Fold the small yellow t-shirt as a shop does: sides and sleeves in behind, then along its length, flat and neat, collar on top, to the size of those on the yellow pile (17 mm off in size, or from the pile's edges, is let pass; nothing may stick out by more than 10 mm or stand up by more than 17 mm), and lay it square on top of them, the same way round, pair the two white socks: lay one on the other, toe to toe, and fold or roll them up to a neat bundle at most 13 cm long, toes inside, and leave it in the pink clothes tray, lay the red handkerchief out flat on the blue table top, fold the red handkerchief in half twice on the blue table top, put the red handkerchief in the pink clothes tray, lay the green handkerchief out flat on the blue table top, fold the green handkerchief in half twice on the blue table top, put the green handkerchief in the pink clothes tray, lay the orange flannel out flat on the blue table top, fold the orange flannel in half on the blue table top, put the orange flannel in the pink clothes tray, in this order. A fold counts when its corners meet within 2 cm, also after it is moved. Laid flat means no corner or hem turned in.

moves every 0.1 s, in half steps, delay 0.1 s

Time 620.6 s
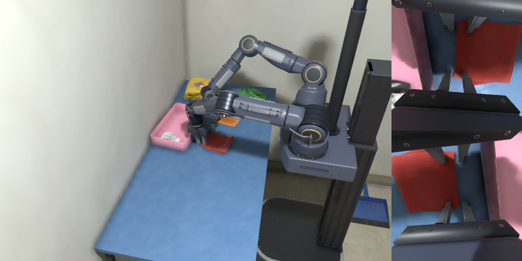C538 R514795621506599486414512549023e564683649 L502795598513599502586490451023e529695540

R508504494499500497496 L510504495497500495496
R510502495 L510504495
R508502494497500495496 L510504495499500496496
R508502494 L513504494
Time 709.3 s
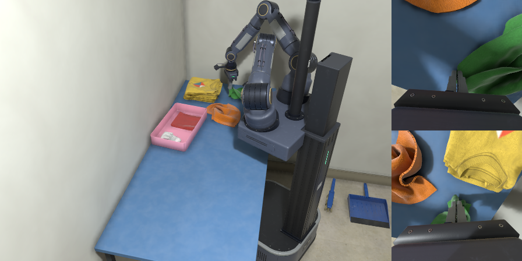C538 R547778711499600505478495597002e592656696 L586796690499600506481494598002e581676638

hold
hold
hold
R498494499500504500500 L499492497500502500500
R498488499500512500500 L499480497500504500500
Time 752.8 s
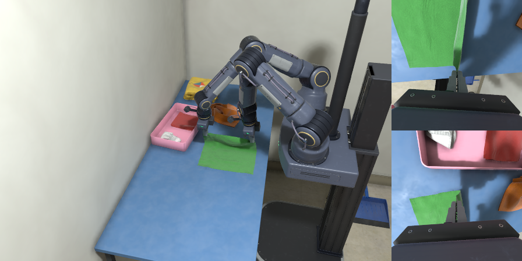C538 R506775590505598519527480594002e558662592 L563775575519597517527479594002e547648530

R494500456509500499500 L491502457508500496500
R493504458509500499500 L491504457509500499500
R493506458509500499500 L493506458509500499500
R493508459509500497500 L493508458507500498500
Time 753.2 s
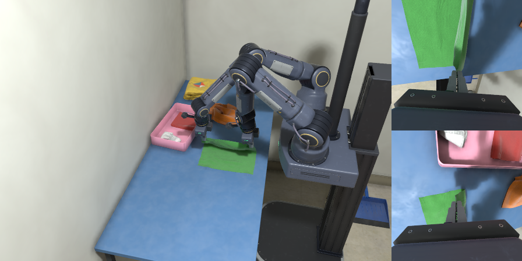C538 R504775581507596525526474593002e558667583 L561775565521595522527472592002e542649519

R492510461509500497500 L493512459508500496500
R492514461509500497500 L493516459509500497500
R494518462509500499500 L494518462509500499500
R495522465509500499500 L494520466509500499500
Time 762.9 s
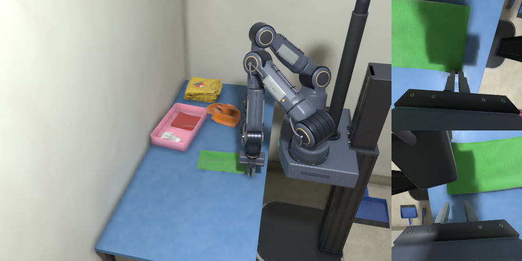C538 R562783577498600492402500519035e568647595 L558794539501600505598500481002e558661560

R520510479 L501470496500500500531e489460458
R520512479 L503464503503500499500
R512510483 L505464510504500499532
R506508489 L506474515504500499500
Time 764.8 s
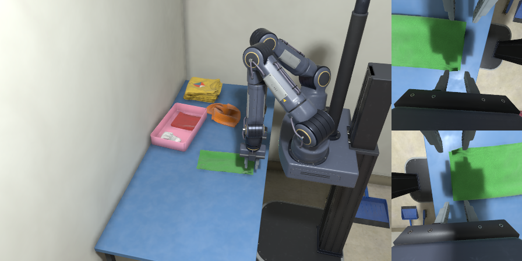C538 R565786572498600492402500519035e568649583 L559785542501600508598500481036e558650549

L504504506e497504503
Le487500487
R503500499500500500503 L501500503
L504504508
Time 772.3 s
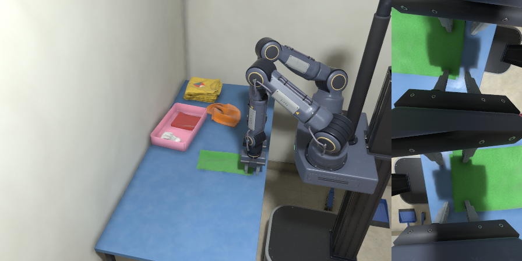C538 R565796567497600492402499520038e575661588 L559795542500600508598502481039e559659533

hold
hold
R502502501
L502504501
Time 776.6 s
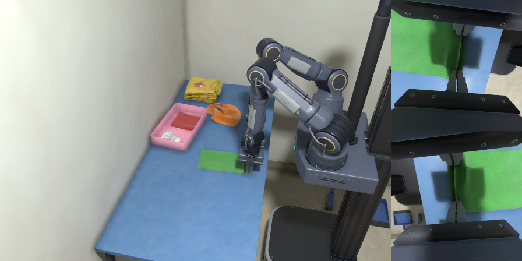C538 R561795568493600493402495520002e575660586 L556795543496599509598506481002e560658533

R497480501 L501488496
R497476501501502498500 L499482497499502497500
R497476501 L496480499
R496478501 L494478500498502499500
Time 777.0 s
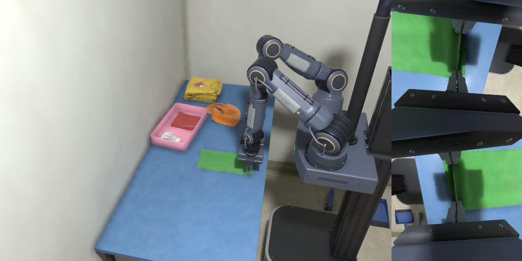C538 R560791568494600493402496521002e577657591 L555792543498600509598504480001e560655529

R495480503501500498500 L493480502
R493480502 L493480502
R491480503 L491482501
R489482501500502500500 L489484501501500498500
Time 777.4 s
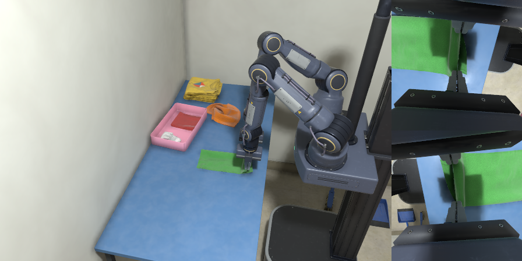C538 R558787568495600493402497521002e578655597 L553787543498600508598503480001e561652526

R489486502 L487486502
R489490502 L489488502
R493492502 L493492502
R498496499 L498496499
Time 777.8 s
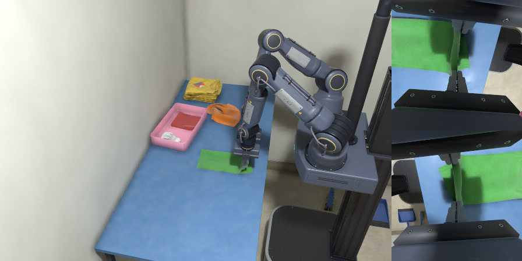C538 R556784569495600494402497522002e579655600 L551785544499600508598503480001e560650523

R500498500
hold
hold
R504502499 L504502499
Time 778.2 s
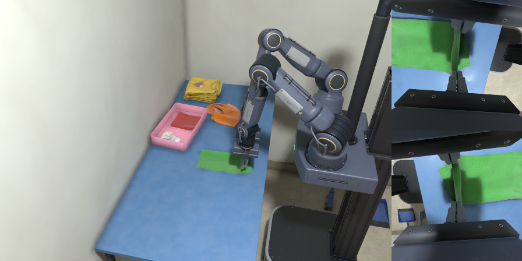C538 R556784569495600493402497521002e579655600 L551785544499600508598503480001e560650522

R507504498 L506504500
R509508499 L509508499
R509512499 L511512499
R511514499 L511514499499500502500
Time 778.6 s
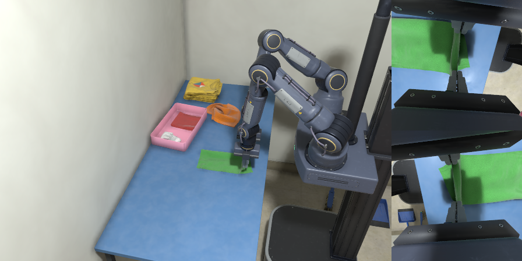C538 R557786569495600493402497521002e578656598 L552786544499600508598503480001e560651524

R511514498 L511514499
R511514498 L511514499
R511514499 L511516499500498500500
R511516499 L511516499
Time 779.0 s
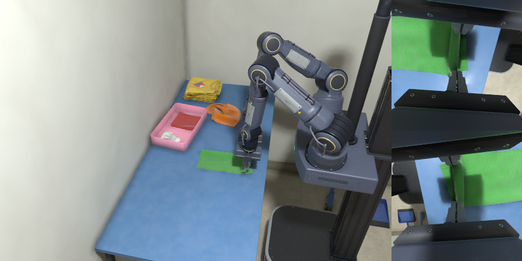C538 R559789568495600494402497522002e577657595 L554790544499600508598503480001e560654528

R511516498 L509516499
R509516499 L509516497
R509514499 L509516497500500500516
R506510500 L513510498
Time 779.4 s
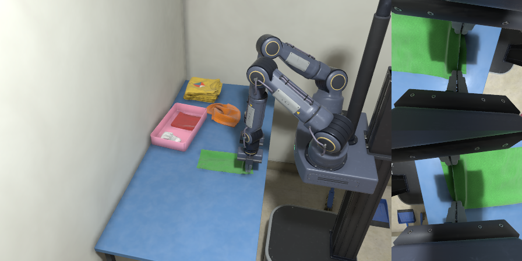C538 R561793568495600493402497522002e576659591 L556793543499600508598503481001e559657531

R504504499 L516504497500500500531
R503502499 L518502496
L518502498500500500528
R502500501 L513500498
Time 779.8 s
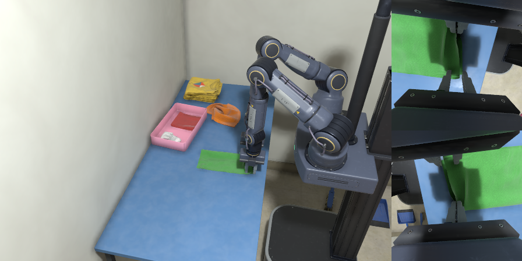C538 R561794568495600494402497521002e575660590 L559794543499600508598503481039e560658533

L509500497
hold
R503500499
hold
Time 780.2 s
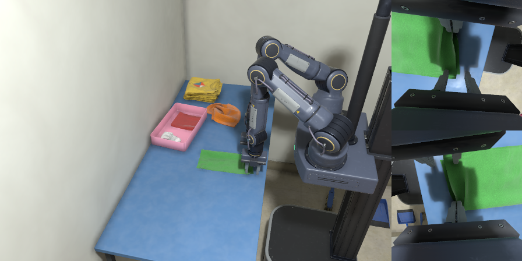C538 R561794568495600494402497521002e575660590 L560795542499600508598503481039e561658534

hold
L504498501
L503500503
L505500504
hold
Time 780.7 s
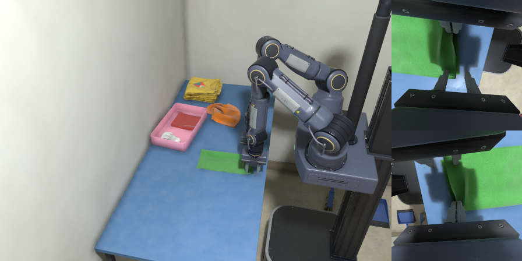C538 R561794568495600494402497522002e575660589 L560795543499600508598503481039e561658535

L504500501
L504500501
hold
hold
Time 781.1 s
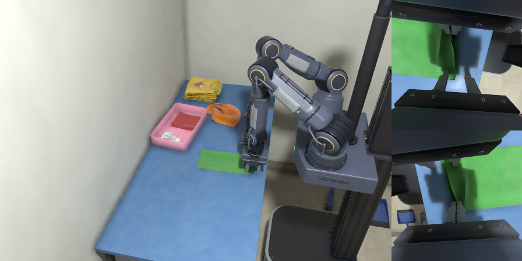C538 R561794568495600494402497522002e575660589 L561795543499600508598503481039e561658535

hold
L502500501
L502502501
L502504501
L502506501
L500506500
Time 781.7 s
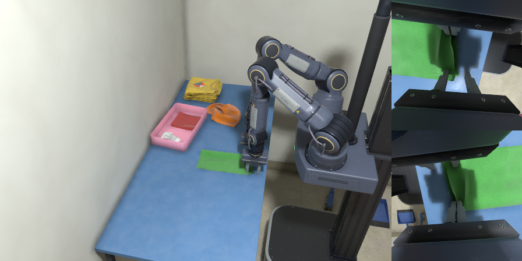C538 R561794568495600494402497522002e575660589 L561796543499600508598503481039e561659536

hold
L500506500
hold
L503504499
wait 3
L500504500500500500496
L498504499
L497504501500500500492
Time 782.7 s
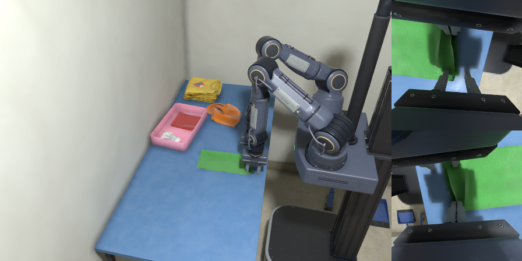C538 R561794568495600494402497522002e575660590 L561796543498600508598503481039e561659536

L496504501
L496504499500500500495
L496504501
L496504501500500500497
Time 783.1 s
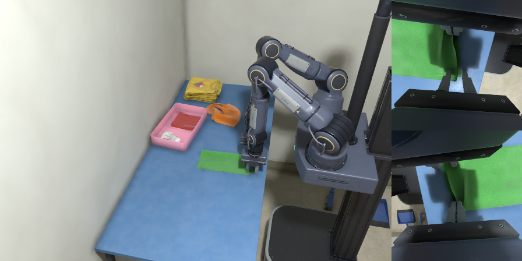C538 R561794568495600494402497522002e575660590 L560796544498600508598504481026e561659536

L496504501
L497504501500500500496
L496504501
L498504499502500501497
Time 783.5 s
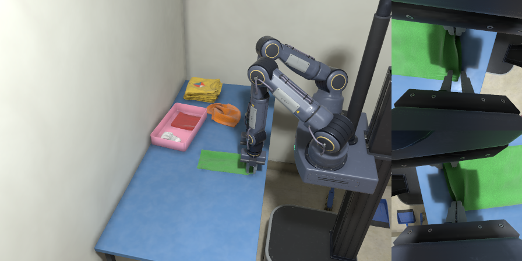C538 R561794568495600494402497522002e575660590 L559796544498600508598504481020e561659536

hold
L501504498500500500500
hold
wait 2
L500504500499500502500
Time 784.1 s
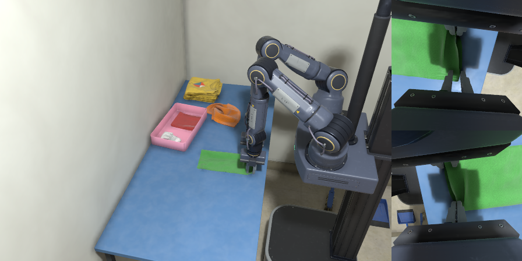C538 R561794568495600494402497522002e575660590 L558796544497600508598504481018e561659535

hold
hold
L502506501502500501500
hold
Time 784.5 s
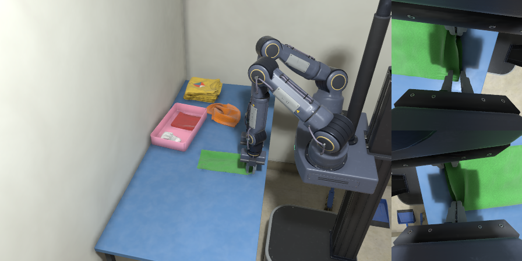C538 R561794568495600494402497522002e575660590 L558796544496600508598505481018e561659537

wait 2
L500504500500500500497
L498504499500500500508
L498506499501500503504
L496506501
hold
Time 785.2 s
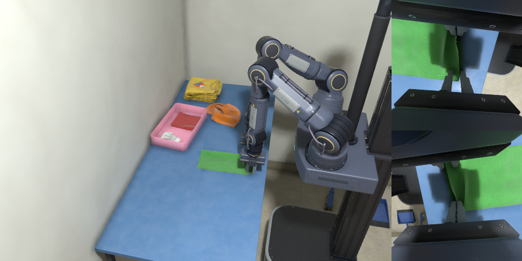C538 R561794568495600494402497522002e575660590 L558796544496600509598506481016e562659537

hold
L498504499499500502490
L498504499499500502494
L502498501500500500510
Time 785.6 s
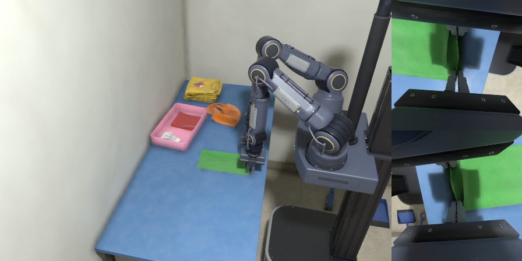C538 R561794568495600494402497522002e575660590 L557795544495600508598507481002e562659537

hold
hold
hold
hold
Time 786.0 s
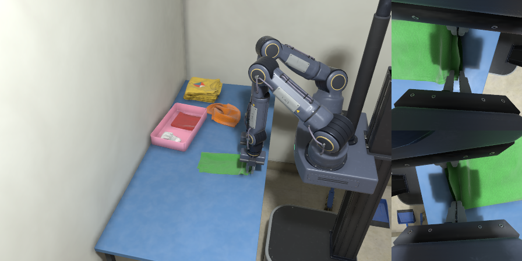C538 R561794568495600494402497522002e575660590 L558795544495600509598507481012e562659537

R511502499500500500519 L507494498500500500513
R517500499500500500525 L512488496500500500519
R519484500500502500500 L512476496500498500500
R515466505500504500527 L508466494500492500500
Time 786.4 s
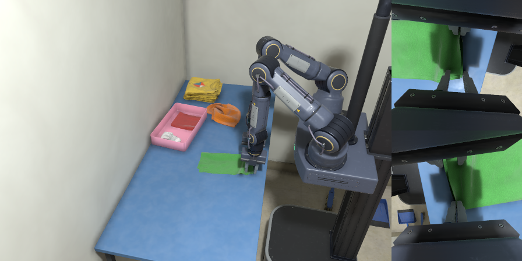C538 R564793568495600493403497522017e576658587 L559793543495600508598506481031e563656537

R506460515503508499500 L502464494497482497500
R495464521503514497504 L498468493496474494504
R486470523502516494500 L493476496496470492500
R478474522502516494500 L493480496496468492500
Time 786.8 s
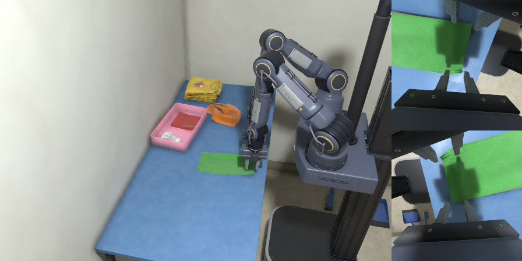C538 R563785572497600495405499530035e580653596 L558786542497600506600503498035e565650532

R473482518503520497500 L496486494496470494500
R468486513503524497500 L497492495497470497500
R462490506503526499500 L497496495498468499500
R456492504503530499500 L496496494498466499500
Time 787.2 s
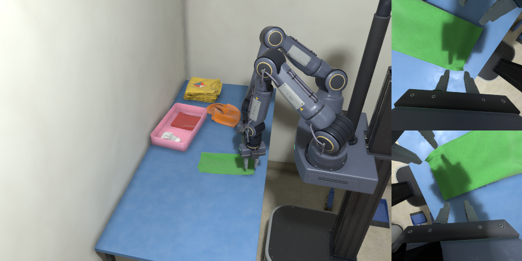C538 R555782575499600498411500546035e580653601 L557784541499600503598500521035e566648530

R451492502503532499500 L497496495498468499500
R443492500501532498500 L497496495498468499500
R439494499500532500500 L497496495498468499500
R440496497502532501500 L497498497498468499500
